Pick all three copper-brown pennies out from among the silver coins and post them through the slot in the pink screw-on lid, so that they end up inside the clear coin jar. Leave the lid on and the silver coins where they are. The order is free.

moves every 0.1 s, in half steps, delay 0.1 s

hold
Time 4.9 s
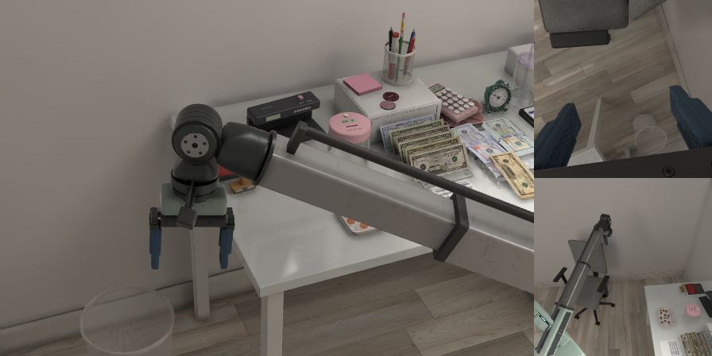C537 R471733506492599489401490486094e499685511

R506500508502496500500
R500500500500500500500
hold
hold
hold
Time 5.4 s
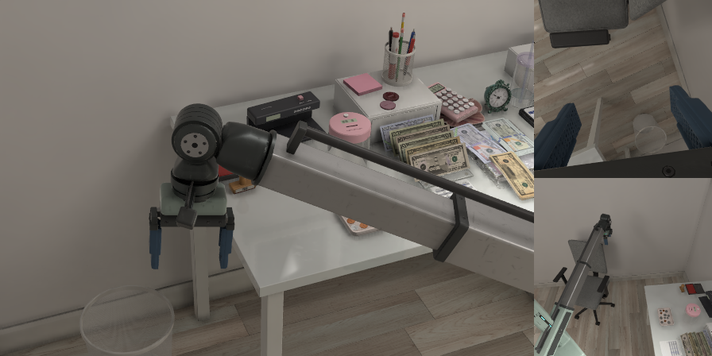C537 R471733506492599489401490486094e499685511

hold
R500500502
R500500508
R500500518500502500500
R502500532500504500500
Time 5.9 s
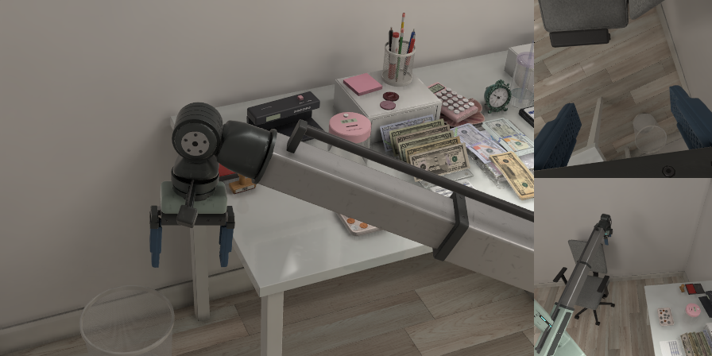C537 R471733507492599489401490486094e499685512

R505500540500504500500
R511500540502498500500
R500500500500500500500
hold
hold
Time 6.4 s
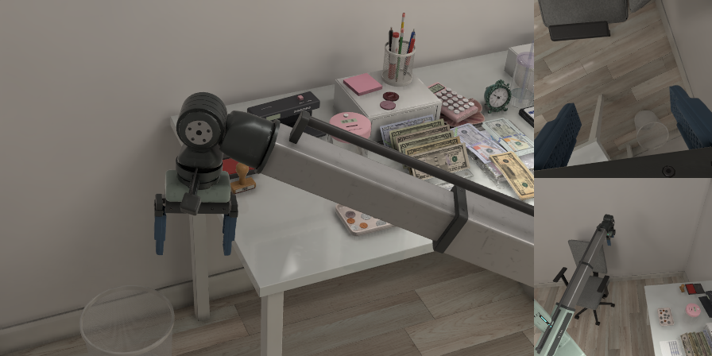C537 R472733512491599489401490488094e500685518

hold
hold
R500500504
R502500520500502500500
R505500542500506500500
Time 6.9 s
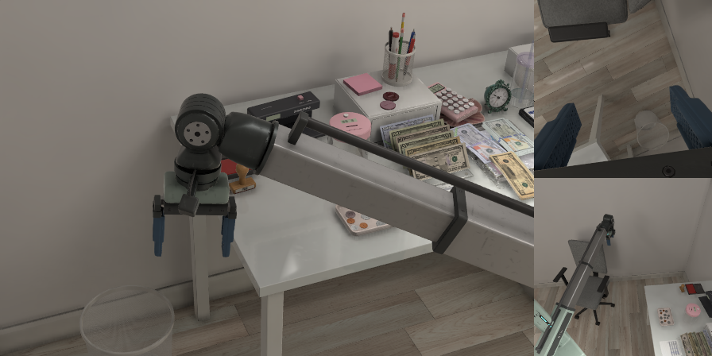C537 R472733513491599489401490488094e500685517

R507500566500508500500
R509500586500510500500
R513500602500512500500
R517500606500512500500
R519500608500512500500
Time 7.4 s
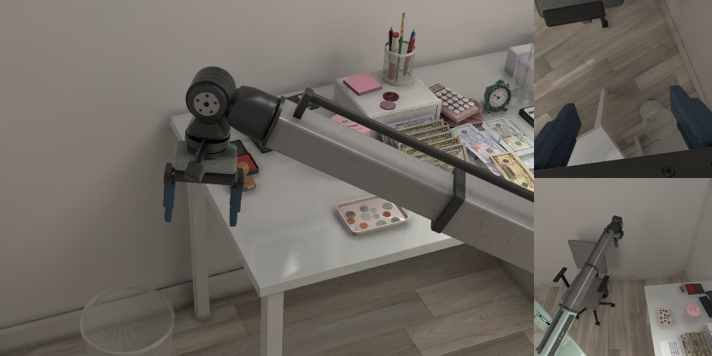C537 R474733535490599489401490498094e502685534

R521500608500512500500
R525500608500514500500
R529500608502514500500
R531500608502512500500
R531500606500512500500
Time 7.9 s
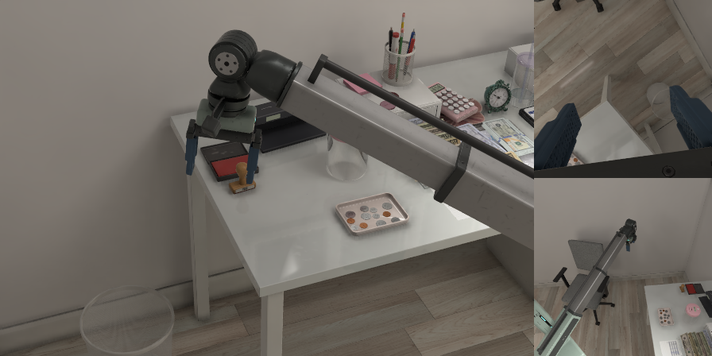C537 R481732565489599491401490510094e509685560

R533500602500512500500
R533500592500512500500
R531500582500510500500
R527500568502508500500
R523500552502506500500
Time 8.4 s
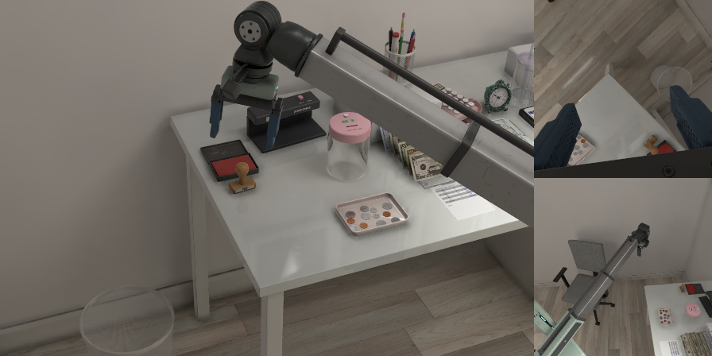C537 R489732590488599491403490520094e517685584

R514500532500504500500
R506502516
R502502504
R500500500
hold
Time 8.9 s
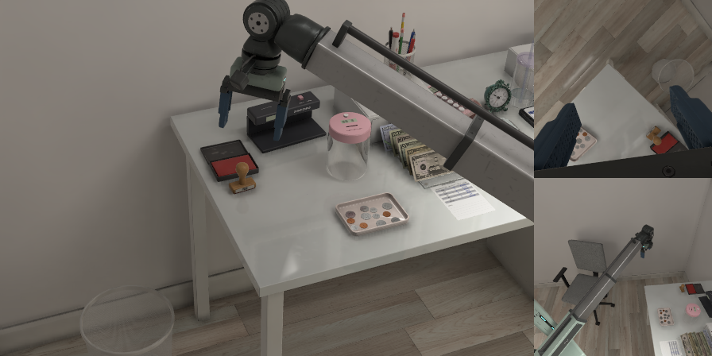C537 R492733597488599492403490523094e520685591

hold
hold
R520500512506482500500
R540502527514460502500
R559506541518442504500
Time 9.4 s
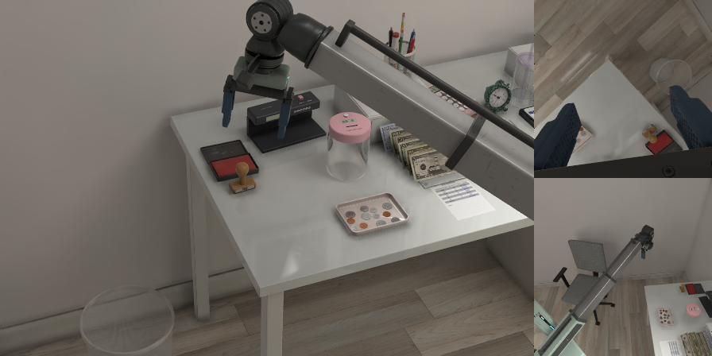C537 R495733598488599494401489513094e522685591

R571512549522428504500
R579518555526420502500
R585524559530412500500
R587530561532408496500
R583536557532410492500
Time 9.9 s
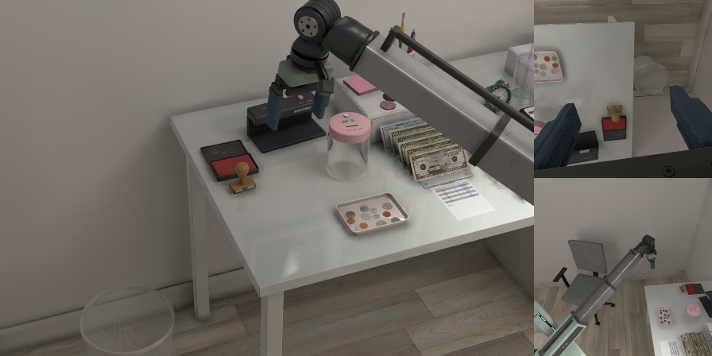C537 R516737613485599508420493441094e542689596

R579542555532412490500
R579546555532412486500
R577552553532412482500
R573556551534412480500
R573560551534412478500
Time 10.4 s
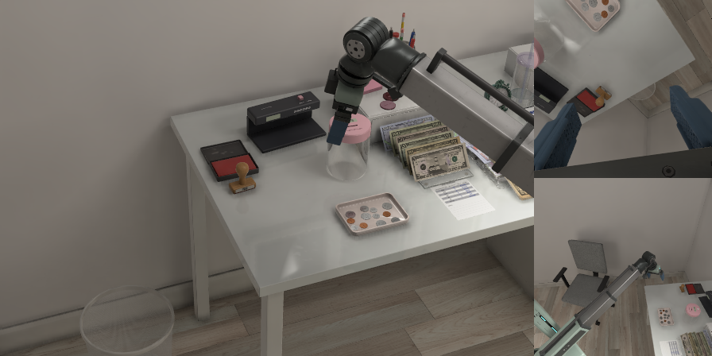C537 R537750628483596524492523403094e564702601

R569566547534414474500
R565568545534416472500
R563572543536414468500
R559574541536416466500
R552574537534420464500
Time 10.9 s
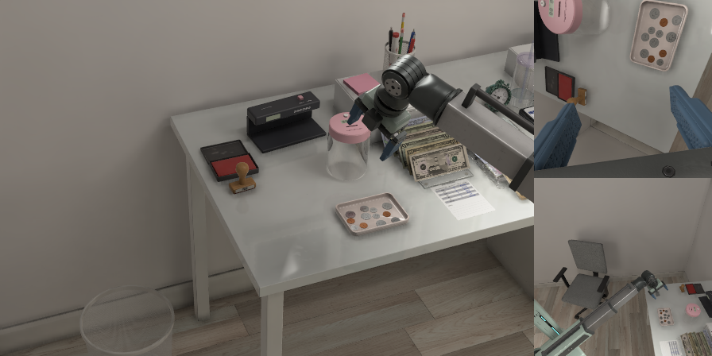C537 R555769641481589540570541442094e583722603

R548576535535422460500
R546578533535424458500
R538572528531432460500
R530562522528442464500
R522548516522456472500
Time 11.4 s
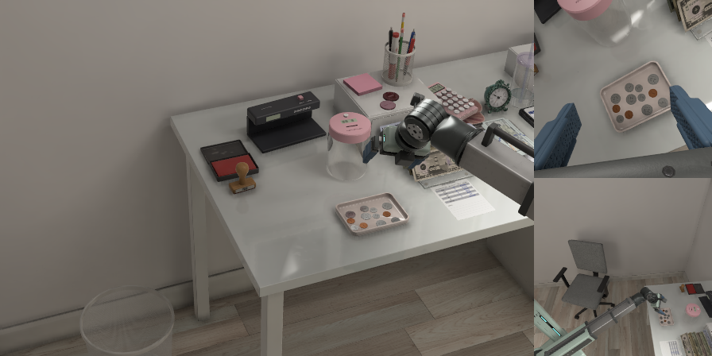C537 R567789650480582554598515513094e597745603

R516536510516468478500
R508520504508484488500
R502506502502496496500
hold
hold
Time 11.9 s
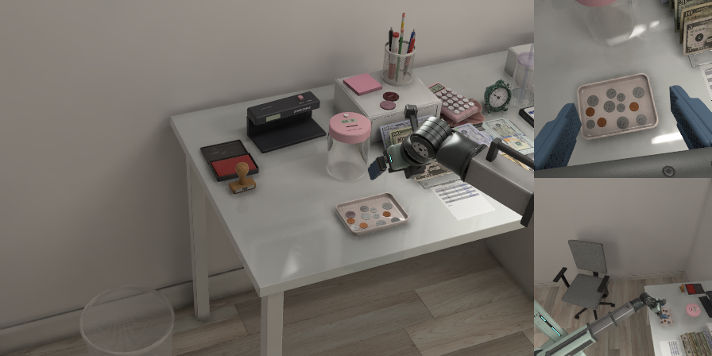C537 R570796652480579558594500534094e600754603

R486514496492510498460
R472530492484522496460
R466542492476534494460
R468546492468542494500
R468550492462546498460
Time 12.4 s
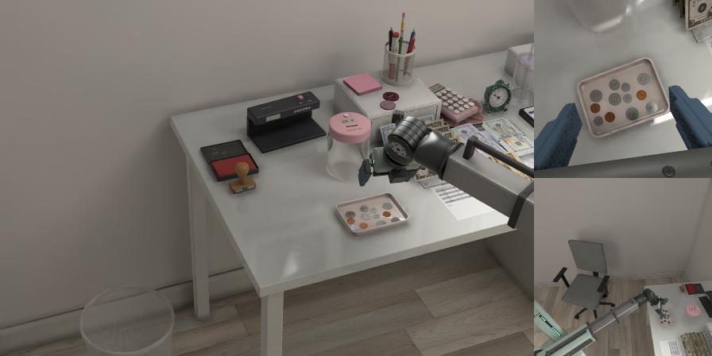C537 R565803651493587549599500515088e590755606

R472552492460548501460
R478556492462548502460
R478564492462548506460
R484566494468540508466
R492564496476530508500
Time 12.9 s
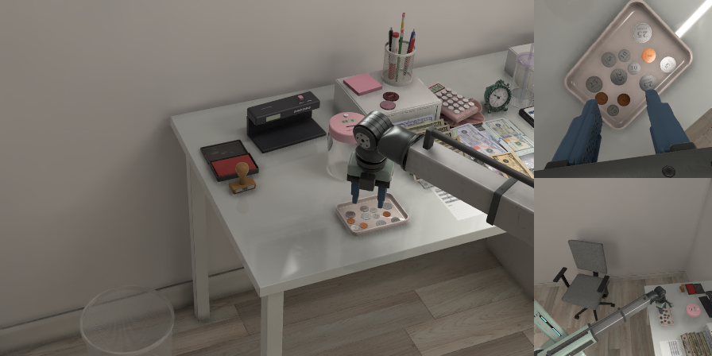C537 R558819649505599515595500470043e574762622

R496550498488516504500
R498536498
R498516498
R500506500
hold
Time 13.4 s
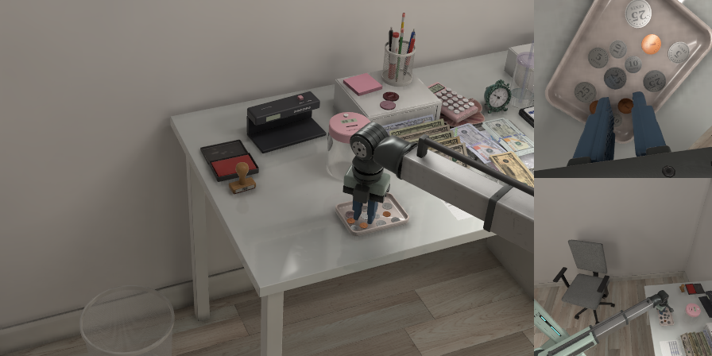C537 R557829648503600507592500460022e573772628

hold
hold
hold
hold
R500508498494498502500
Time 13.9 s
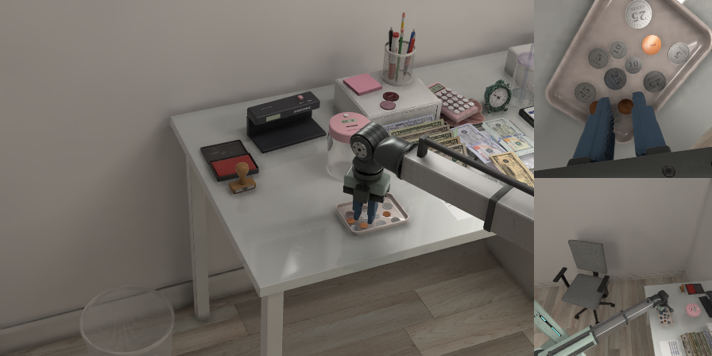C537 R557829648503600507592500461022e574772628

R502516498490496504500
R502518500
R502514500498498502500
R500512500
R500510500
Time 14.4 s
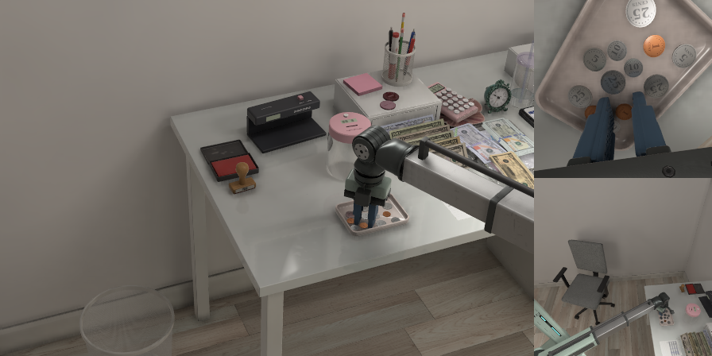C537 R557833648501600503593500463022e575775630

R500508500
R500508500500500500497
hold
hold
hold
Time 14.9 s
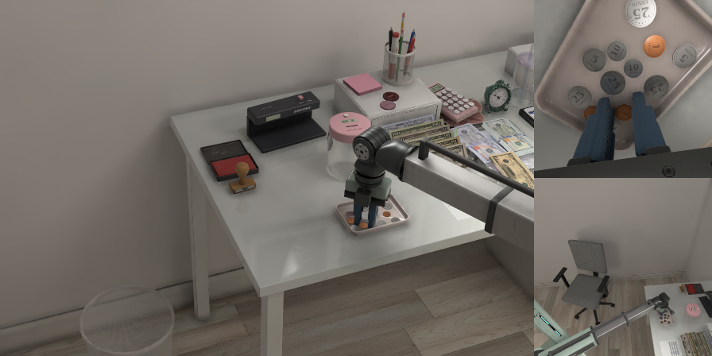C537 R557833648501600502593500463022e575775630

R498508500500502500497
hold
R500508502502500500497
R500508502
hold
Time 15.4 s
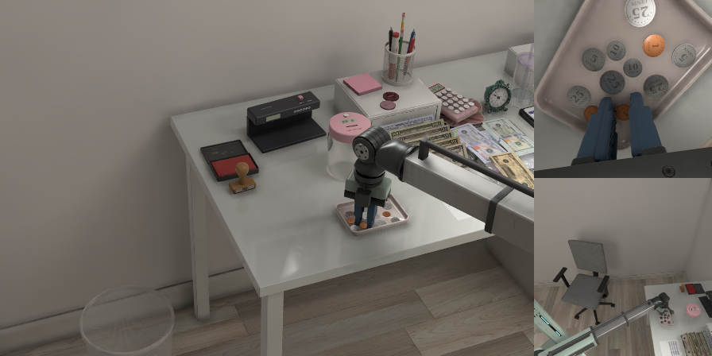C537 R557833648501600502593500462018e575775630

R500508500500500500500
hold
hold
R500500500
hold
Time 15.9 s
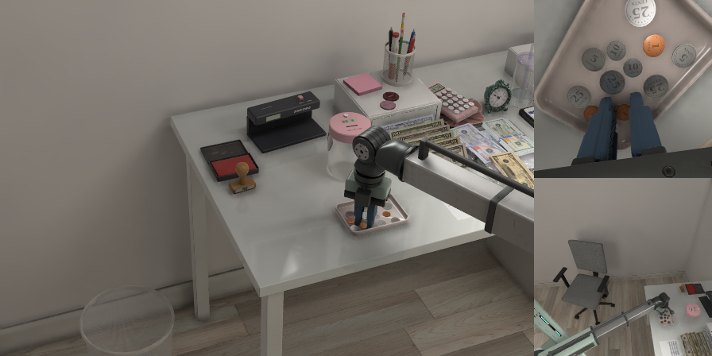C537 R557833648501600502593500463018e575775630

hold
hold
R500500500500500500504
hold
hold
